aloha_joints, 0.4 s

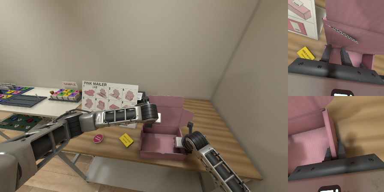R joints 18 18 -38 98 14 -79 30, 467 -113 20, 43 8 -90, 17 -99 -1, 12. L joints 56 26 -74 105 28 -93 79, 490 82 142, 53 9 -84, 16 -99 0, 30. Torso joints 483. Base. Camera 123 21 573, 80 20 -57, 24 -97 0
[0.977, 0.446, -1.284, 1.841, 0.492, -1.621, 1.383, 0.27, 0.313, 0.320, -0.656, 1.719, 0.238, -1.371, 0.516, 0.11, 0.483, 0.000, 0.000, 0.000]

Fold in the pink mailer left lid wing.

[0.978, 0.446, -1.281, 1.828, 0.495, -1.612, 1.375, 0.28, 0.295, 0.315, -0.667, 1.679, 0.203, -1.309, 0.530, 0.11, 0.481, 0.000, 0.000, 0.000]
